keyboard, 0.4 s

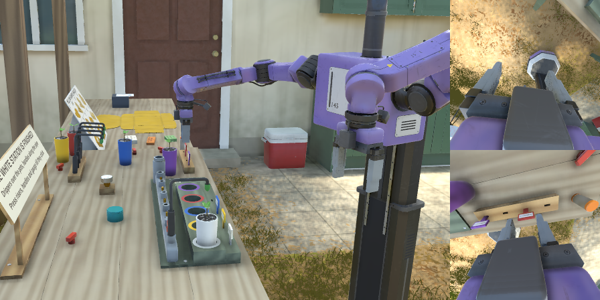R -148 523 1951, 0 100 0, -17 0 99, 47. L 299 367 1049, 0 100 0, -51 0 86, 94. Base. Camera 626, 1 28 96, 100 -2 0

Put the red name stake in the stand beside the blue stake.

R> f30 w3
